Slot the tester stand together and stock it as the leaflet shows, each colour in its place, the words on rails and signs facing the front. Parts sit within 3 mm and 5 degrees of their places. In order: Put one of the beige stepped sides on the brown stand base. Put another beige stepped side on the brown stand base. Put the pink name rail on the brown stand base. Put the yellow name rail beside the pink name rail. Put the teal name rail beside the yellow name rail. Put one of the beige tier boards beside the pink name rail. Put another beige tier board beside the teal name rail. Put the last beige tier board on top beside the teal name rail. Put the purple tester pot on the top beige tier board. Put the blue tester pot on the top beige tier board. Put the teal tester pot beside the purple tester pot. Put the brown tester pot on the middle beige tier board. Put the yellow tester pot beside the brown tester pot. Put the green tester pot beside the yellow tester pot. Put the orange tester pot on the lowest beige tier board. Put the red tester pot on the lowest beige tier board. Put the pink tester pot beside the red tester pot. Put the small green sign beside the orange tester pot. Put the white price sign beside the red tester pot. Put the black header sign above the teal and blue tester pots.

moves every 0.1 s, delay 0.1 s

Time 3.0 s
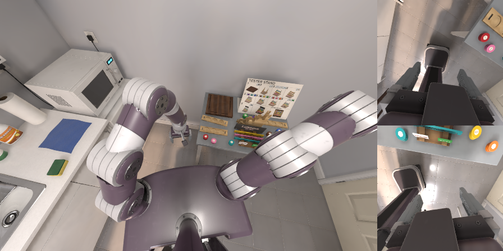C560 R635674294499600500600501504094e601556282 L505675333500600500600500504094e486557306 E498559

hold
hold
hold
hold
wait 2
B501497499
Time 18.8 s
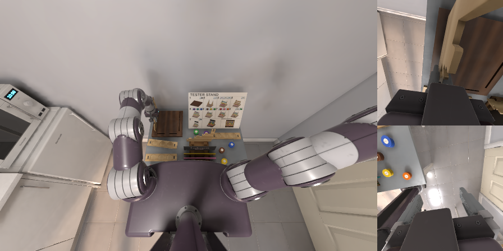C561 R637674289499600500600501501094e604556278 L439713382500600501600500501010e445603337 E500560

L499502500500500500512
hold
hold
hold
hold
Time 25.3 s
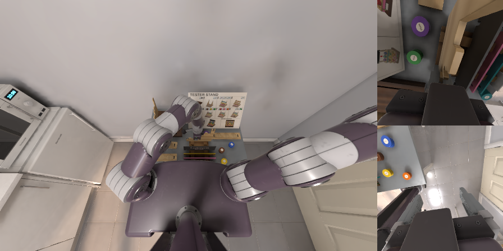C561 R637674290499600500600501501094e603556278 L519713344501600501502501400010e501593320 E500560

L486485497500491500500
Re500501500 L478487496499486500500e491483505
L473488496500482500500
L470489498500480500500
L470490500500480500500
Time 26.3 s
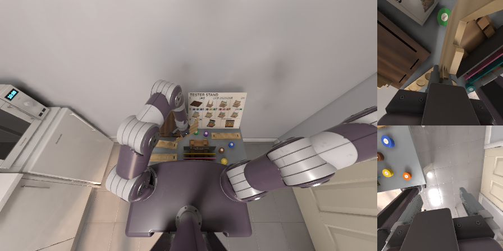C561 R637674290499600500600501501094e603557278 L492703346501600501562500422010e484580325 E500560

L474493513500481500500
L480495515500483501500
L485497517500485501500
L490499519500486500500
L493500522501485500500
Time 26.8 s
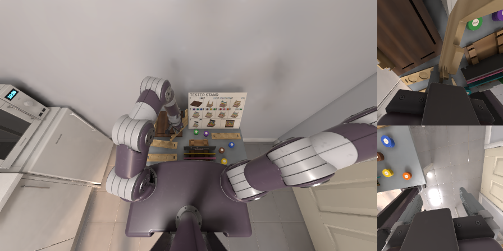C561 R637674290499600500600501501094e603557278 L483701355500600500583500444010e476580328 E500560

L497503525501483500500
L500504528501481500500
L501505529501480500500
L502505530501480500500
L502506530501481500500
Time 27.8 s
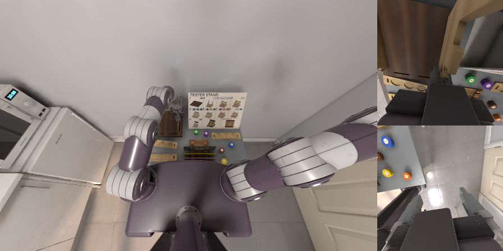C561 R637674289499600500600501501094e603557278 L486708382499600500600501504010e475600336 E500560

L500505501
hold
hold
hold
hold
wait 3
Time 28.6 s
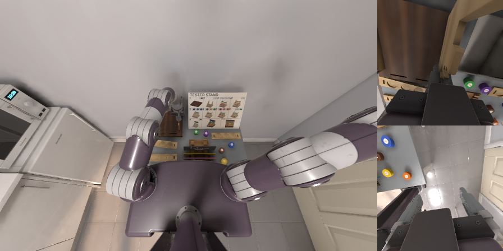C561 R637674289499600500600501501094e603557278 L486709383499600500600501503010e475601336 E500560

hold
L500501498500501500500
L501504498500502500500
L500504498
L499503499
L499503499
L499504499
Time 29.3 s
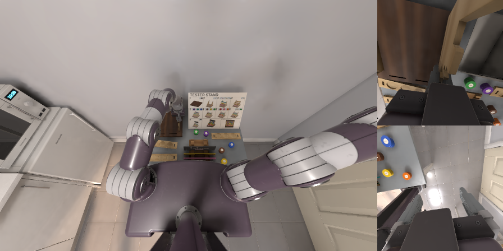C561 R637674289499600500600501501094e603557278 L486712382499600500600501502010e475603336 E500560

hold
hold
hold
hold
L499503499
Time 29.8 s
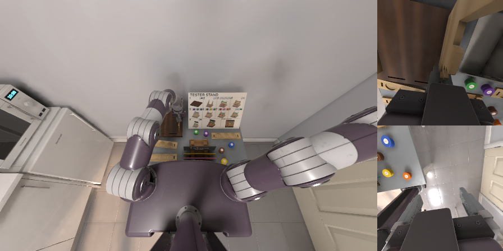C561 R637674289499600500600501501094e603557278 L486713382499600500600501502010e475604336 E500560

L499506499
L499505499
L499502499501500499512
hold
L499500499500500500500
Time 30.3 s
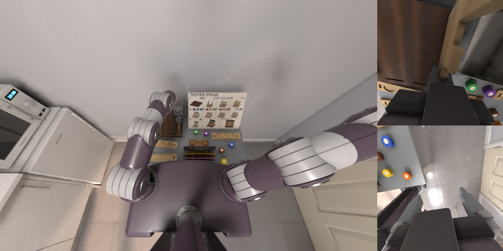C561 R637674289499600500600501501094e603557278 L486715382500600501600500501022e475606336 E500560

hold
R499499500500500500460 L500498499
R499501506500498500460 L500492500
R498504513500494500460 L499485499
R495509524500489500467 L499473499
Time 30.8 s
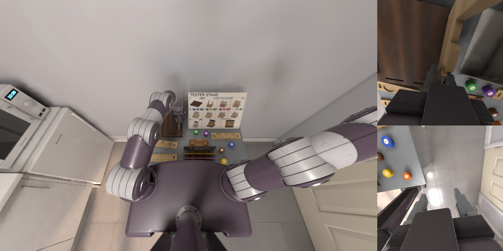C561 R637675292499600499600501504052e603558280 L487712382500600500600500501022e475604336 E500560

R490513533500485500500 L499463499
R479516533501482500500 L498460498500501500500
R468516528501480499500 L495466494499503500500
R456516519501480500500 L490476486499509500500
R449515513501480500500 L486485478500515500500
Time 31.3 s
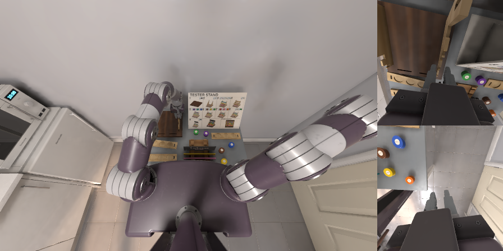C561 R627683306500600499595501532021e600562292 L485696381500600501600500498022e474587333 E500560

R447514508501480500500 L483491473500519500500
R446515506501480500500 L482493472499520500500
R446515504501480500500 L482494473499520500500
R446515502500479500500 L482495473499520500500
R446515501500479500500 L483495472499519500500
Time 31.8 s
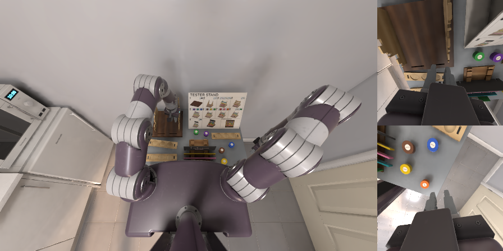C561 R597692310500600500575500566021e590565303 L476692366500600501592500461022e469576329 E500560

R445515501500480500500 L482494472500519500500
R444515500500480500500 L482494472500519500500
R445515499501480501500 L482495472499519500500
R445515498501480501500 L482495473499519500500
R446515498501480501500 L483495473499520500500
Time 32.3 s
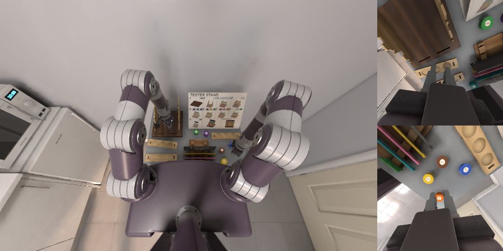C561 R570700311500600499546500589021e571573316 L467690352500600501573500432022e464569324 E500560

R446515498501480501500 L482494472500520500500
R445516497501479501500 L482494472500520500500
R445515496501480501500 L482494472500519500500
R448514496500481501500 L483495473499519500500
R455513497500483502500 L483495473499519500500
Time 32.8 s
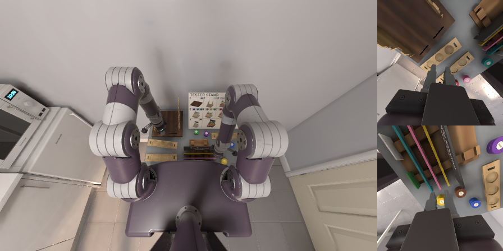C561 R545708310501600500516500599021e539582320 L459687340501600501548500412022e458563318 E500560

R464512498500486502500 L483495472499520500500
R479511498500491501500 L484494472500520500500
R491510499e489511506 L484494473500519500500
Re497508507 L485496474500519501500
L487498477500517501500
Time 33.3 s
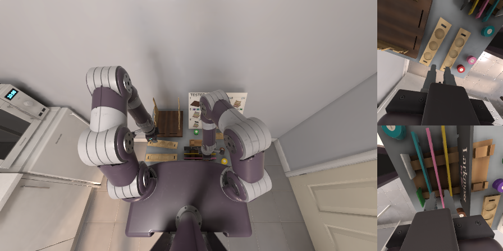C560 R533714309501600499498501600021e528588320 L451685326501600500515500401022e451559312 E500560

R500500500501500501500 L492502484500511500500e492501495
L496506491499505500500
L499505496
hold
hold
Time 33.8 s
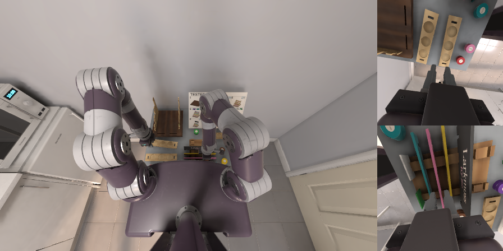C561 R532713309500600500498500600021e528587320 L447686321500600499501499400022e449559311 E500560

hold
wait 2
R501499499 L501499499
R501498499 L502499499
hold
hold
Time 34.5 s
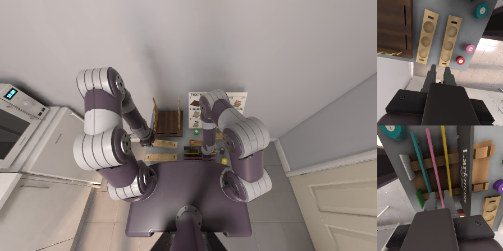C561 R533713309500600500498500600021e528587320 L448686321500600500501500400022e449559311 E500560

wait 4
R501504498
R501509498500501500500
R501516499
R501521500
R501521499
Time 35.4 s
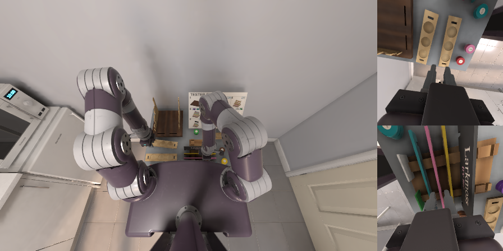C560 R533718309500600500499500600021e528594322 L448686321500600500501500400022e449559311 E500560

R500516499
R500510499
R500506499
R501503499
hold
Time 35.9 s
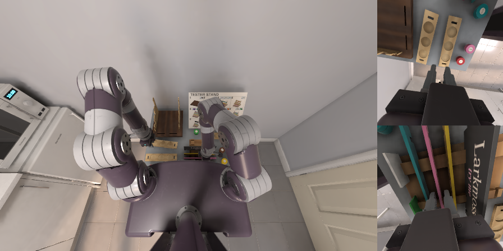C561 R533725309500600500499500600022e527600322 L448686321500600500501500400022e449559311 E500560

hold
R500500500500500500478
hold
hold
hold
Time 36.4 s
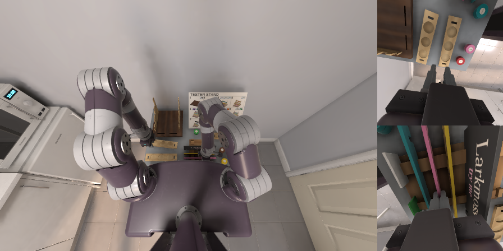C561 R533725309500600500499500600005e527600322 L448686321500600499501499400022e449559311 E500560

hold
hold
R501499499
R501494499
R500488499
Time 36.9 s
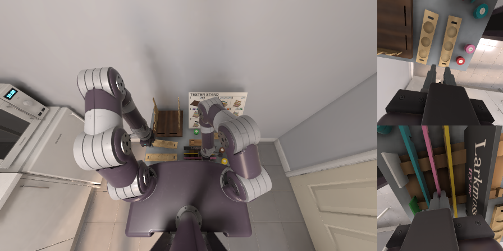C561 R533724309500600500499500600005e527599322 L448686321500600499501499400022e449559311 E500560

R493484501
R484483504
R473478508
R465474510500499500500
R461472512
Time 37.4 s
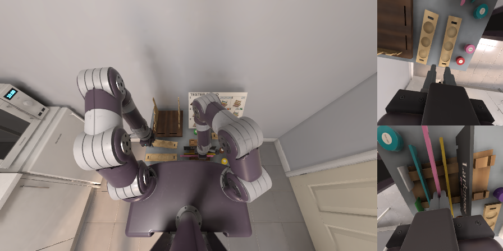C561 R523714312500600500499500600005e519587317 L448686321500600499501499400022e449559311 E500560

R463474512
R469477511
R473480512e490483494 Le500500499
R471483517e490487497
R467485521500499500500e489492498 Le500500499
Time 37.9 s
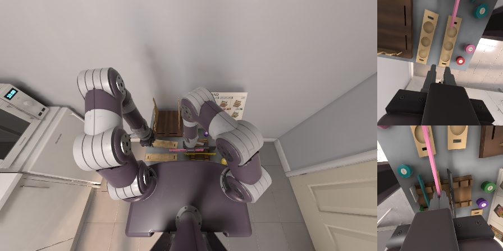C560 R506703319500600500499500600005e512577311 L448686321500600500501500400022e449560311 E500560

R463492526
R462499530
R462504534
R463504538500499501500
R466505541501498501500
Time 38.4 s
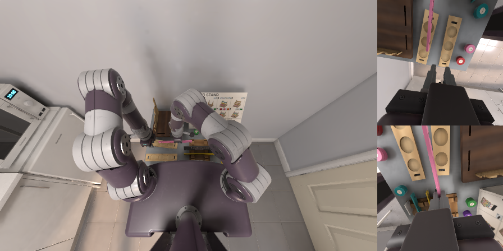C561 R484703338501600499497501600005e506583313 L448686321500600500501500400022e449560311 E500560

R469505542501498501500
R473505543
R476504542501499501500
R481504537
R487505529
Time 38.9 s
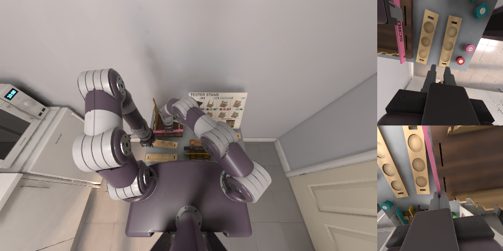C561 R472706357501600499495501600005e503599320 L448686321500600500501500400022e450560311 E500560

R493507517
R497508507501501501500
R500505501
hold
R501500499
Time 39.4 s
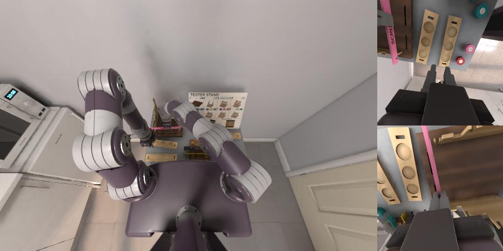C561 R469709362500600500496500600005e503606321 L448686320500600500501500400022e449560311 E500560

hold
hold
hold
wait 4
R502501501
R502503503
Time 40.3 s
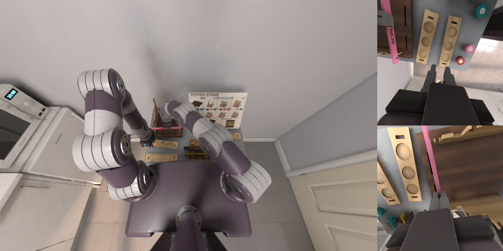C561 R469709362500600500496500600005e503607321 L448686321500600500501500400022e449560311 E500560

R502504504
R502504504500501500500
R502505504500502500500
R503505504500504501500
R502506502
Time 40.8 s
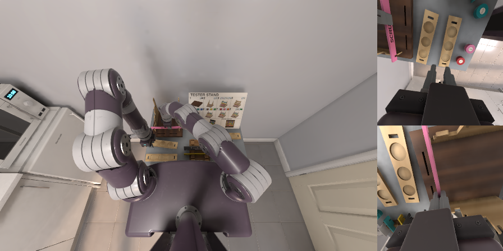C561 R470713365499600500500500600005e504611322 L448686321500600500501500400022e450560311 E500560

R502507500
R501509499
R501508500
R501507499
R500504500501500500500
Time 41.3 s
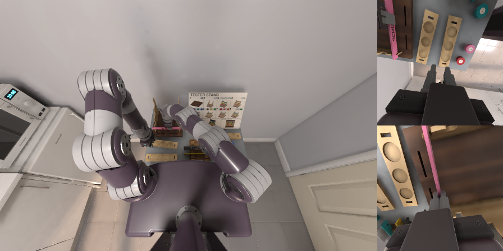C561 R470717365499600500500500600005e504616322 L448686321500600500501500400022e449560311 E500560

R501503499
hold
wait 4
R501498499
hold
hold
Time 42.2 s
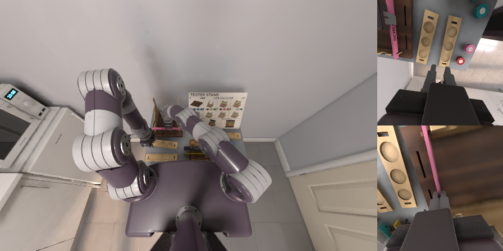C561 R470718365500600500500500600005e504617322 L448686321500600500501500400022e449560311 E500560

hold
R501502499
R501506499
R501506499
R501503499500500500515
R501500499
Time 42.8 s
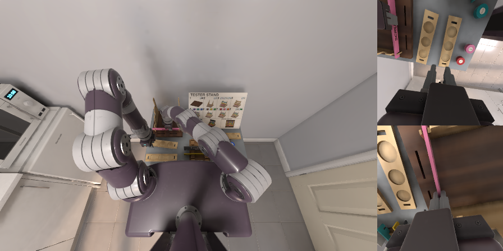C561 R470720365500600500500500600020e504620322 L448686321500600500501500400022e449560311 E500560

hold
hold
R501498499
R501493499
R502486499 L502499499
R504477498 L506500498
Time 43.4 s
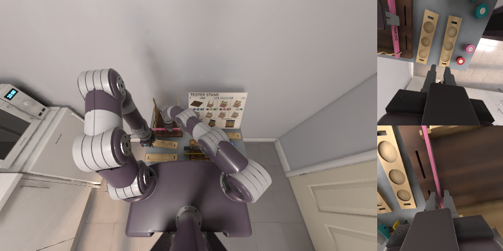C561 R470717365500600500500500600020e504617322 L448686321500600499501499400022e450560311 E500560

R509471496 L510502497
R522474492 L516504496
R537481488500500500503 L521505495
R548486484 L526507494
R553489483 L530508494
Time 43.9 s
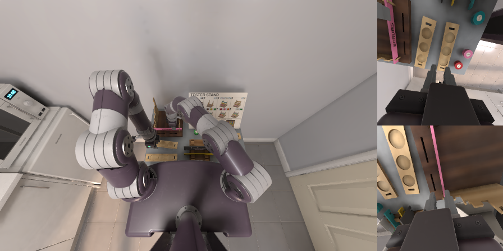C561 R484707361499600501500499600023e510596323 L457689319500600499501499400022e457562313 E500560

R555490482 L535509494
R555491482499500499500 L537510496500500500500
R556491482 L538510497
R556491482 L538510497
R555491482 L538510498
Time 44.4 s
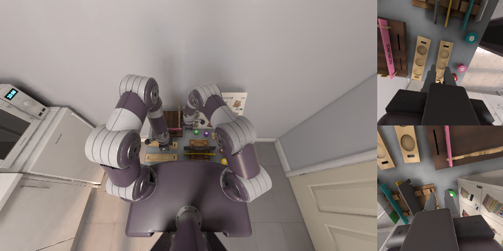C561 R514701352499600500500500600023e524581324 L477695317499600499501499400022e474568313 E500560

R555491482 L538511498
R555491482 L538511499
R555491482 L537511500
R555491482 L537511500
R554491482 L536511499
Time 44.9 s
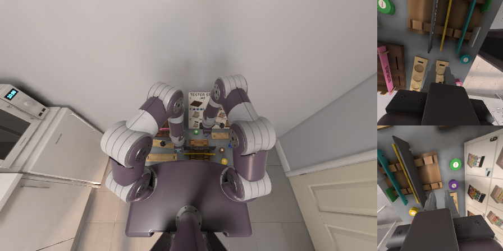C561 R539697344499600500500500600023e543573324 L495701317499600499501499400022e491574312 E500560

R552491483 L535511500
R548492484 L533511500
R539494487 L530510500
R530497489 L527510500
R518502493 L523511500
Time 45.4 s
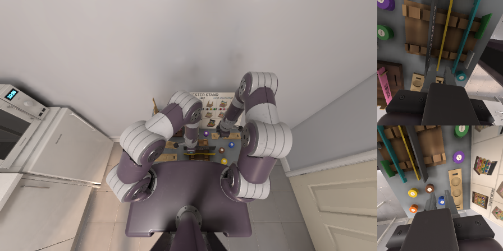C561 R561694337499600500500500600023e559569321 L512707317499600499501499400022e504581309 E500560

R508505497 L520511500
R502504499 L516510500
L512510500
L507509499
L503506499
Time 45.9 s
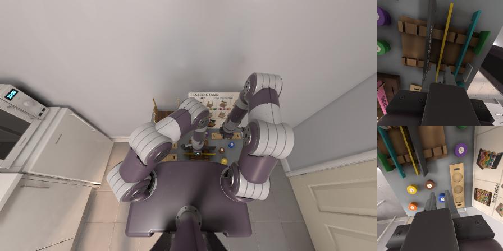C561 R563696337499600500500500600023e561570321 L520713317500600499501499400022e509587308 E500560

L500503499e521500518
Le520498518
Le520497518
Le513498508
Le513498508
Le513498508
R498500499 Le513498508
Le513498508
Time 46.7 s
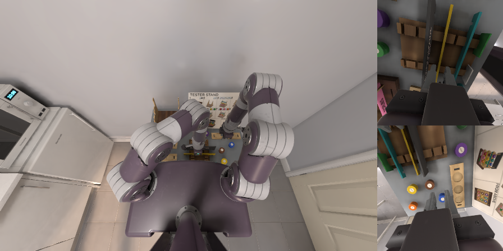C561 R563696337499600500500500600023e561570321 L520713317500600499501499400022e509588308 E500560

R498499499 Le513498508
Le513498508
Le513498508
Le513498508
hold
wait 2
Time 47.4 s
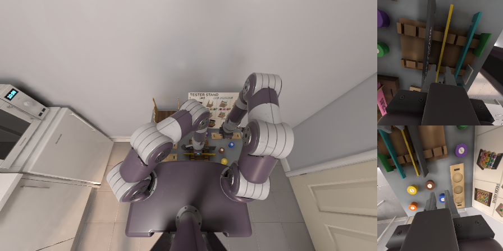C561 R563696337499600500500500600023e561570321 L520713317500600499501499400022e509588308 E500560

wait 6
L497504500
L496509500
L497516500
L498520499
L498520499
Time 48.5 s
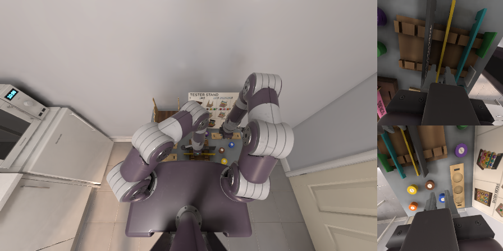C561 R563696337499600500500500600023e561570321 L519720317500600499501499400022e510594309 E500560

L499516499
L500510499
L499506499
hold
hold
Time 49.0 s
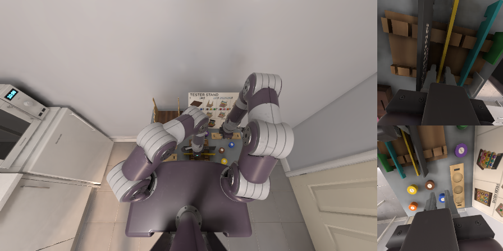C561 R563696337499600500500500600023e561570321 L519725317500600499501499400022e510599310 E500560

L500499499
L500500499500500500478
hold
hold
hold
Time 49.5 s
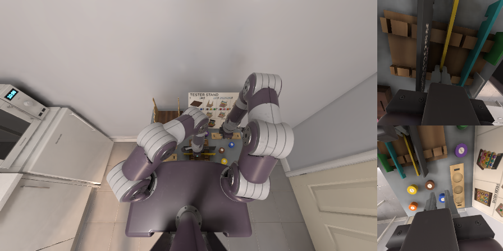C561 R563696337499600500500500600023e561570321 L519725317500600499501499400005e510600310 E500560

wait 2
L499498499
L499493499
L498486499
L497476501
L495466504
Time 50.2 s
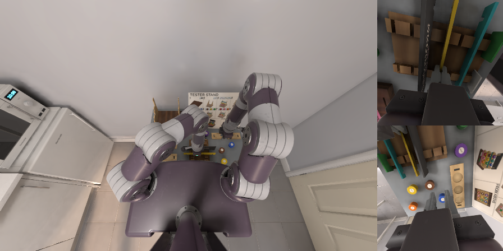C561 R563696336499600500500500600023e561570321 L519720318500600499501499400005e509594309 E500560

L490458508
L485454513
L478460520500499501500
L471470526
L465483532
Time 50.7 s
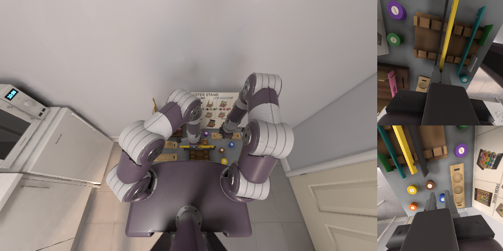C561 R563696337499600500500500600023e561570322 L508699328500600499502499400005e498576312 E500560

L463493536
L461498538501499500500
L459499538
L459499537
L460499537
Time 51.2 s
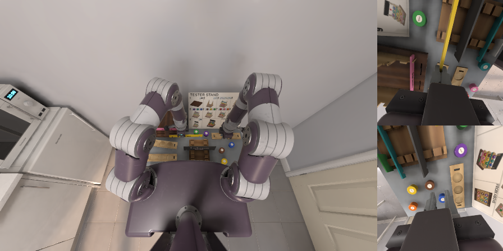C561 R563696336499600500500500600023e561570321 L490698345501600499502499400005e481576322 E500560

L460499538
L460499539501499501500
L459499538501498501500
L459499538
L461499536
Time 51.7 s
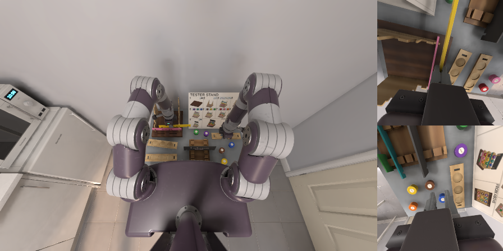C561 R563696336499600500500500600023e561570321 L468698367500600499504499400005e466581330 E500560

L465499533501499500500
L471500527
L477501520
L486504512
L494506505500501501500
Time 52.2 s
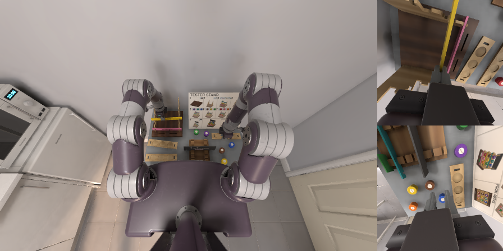C561 R563696336500600500500500600023e561570321 L457699378500600500505500400005e457587334 E500560

L499505501
hold
hold
hold
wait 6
L499499499501500503500
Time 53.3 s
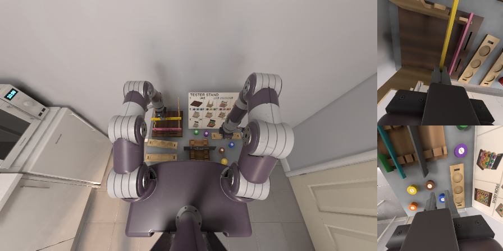C561 R563696336499600500500500600023e561570321 L456700378500600500504500400005e457589334 E500560

L499499500501499505500
L500500500501500506500
L501500500501501505500
L500499499501501503500
hold
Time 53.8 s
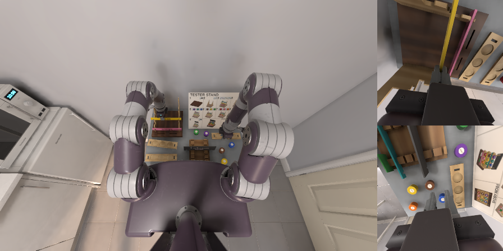C561 R563696336499600500500500600023e561570321 L456701378492600501504501400005e460589334 E500560

L500499499
hold
hold
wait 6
L499502502500501500500
L499505504500502500500
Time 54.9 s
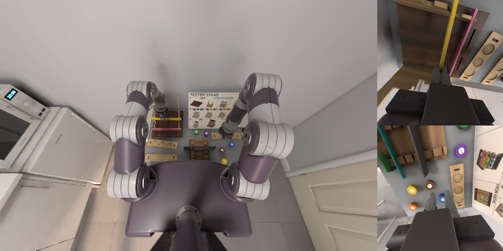C561 R563696336499600500500500600023e561570321 L456701379491600501502501400005e460590334 E500560

L499507503
L499508500501501500500
L500509499
L500509499
L500508499
